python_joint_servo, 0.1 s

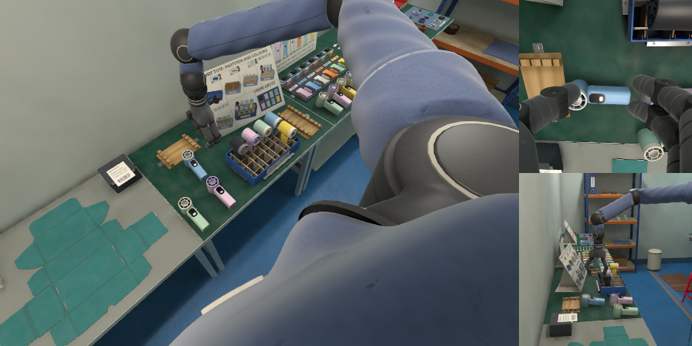R joints 83 48 -101 100 -72 -10 -40, 755 -316 992, 6 1 -100, -100 -2 -6, 56, tips 0 -40 177, 15 39 178, -15 38 178. Torso joints 918. Base. Camera 112 -54 1721, 42 -36 -83, -64 -77 0
arm.servo_j([1.456, 0.842, -1.770, 1.751, -1.263, -0.174, -0.693])
arm.gripper.move(0.056)
arm.move_thumb(0.000, -0.040, 0.177)
arm.move_index(0.015, 0.039, 0.178)
arm.move_middle(-0.015, 0.038, 0.178)
torso.move(0.918)
base.move(0.000, 0.000, 0.000)

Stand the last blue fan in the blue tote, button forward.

arm.servo_j([1.464, 0.690, -1.798, 1.561, -1.320, -0.038, -0.707])
torso.move(0.916)
